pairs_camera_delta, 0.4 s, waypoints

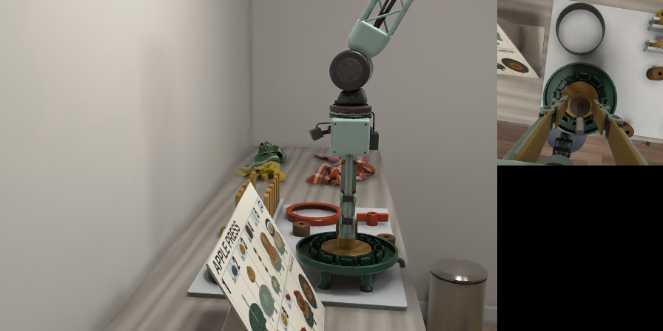R 220 127 1327, 1 97 22, 15 -22 96, 61. Base. Camera 558, -1 -97 -22

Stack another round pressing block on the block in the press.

position x=+4 y=-31 z=-7 | base forward=+0 left=+0 turn_left=+0.0
